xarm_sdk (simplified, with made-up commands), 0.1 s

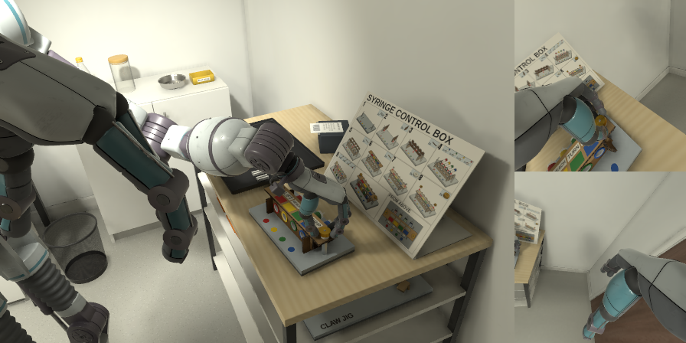R 591 -365 534, 0 0 -100, 100 0 0, 119, tips 21 -14 152, 30 130 154, 6 130 155. L 780 130 100, 1 -1 -100, -97 -24 0, 23, tips 21 -35 153, 34 -79 155, 9 -79 154. Base. Camera 770 -581 729, -16 82 -54, 99 15 -7
right.set_servo_cartesian([590.9, -364.5, 533.5, 180.0, -0.1, 90.1])
right.set_gripper_position(850)
right.move_thumb(21.3, -13.6, 151.9)
right.move_index(30.0, 129.6, 153.6)
right.move_middle(5.7, 130.2, 154.5)
left.set_servo_cartesian([780.5, 129.5, 100.2, -179.8, -0.8, -75.9])
left.set_gripper_position(165)
left.move_thumb(20.6, -35.3, 152.9)
left.move_index(33.6, -79.0, 154.6)
left.move_middle(8.5, -78.6, 154.5)
base.move(0.0, 0.0, 0.0)

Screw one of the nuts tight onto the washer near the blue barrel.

right.set_servo_cartesian([590.8, -363.9, 534.0, 180.0, -0.1, 90.1])
left.set_servo_cartesian([780.5, 129.5, 100.2, -179.8, -0.8, -77.4])
left.set_gripper_position(154)
left.move_thumb(21.3, -35.2, 153.0)
left.move_index(33.6, -74.0, 154.6)
left.move_middle(8.5, -78.6, 154.6)
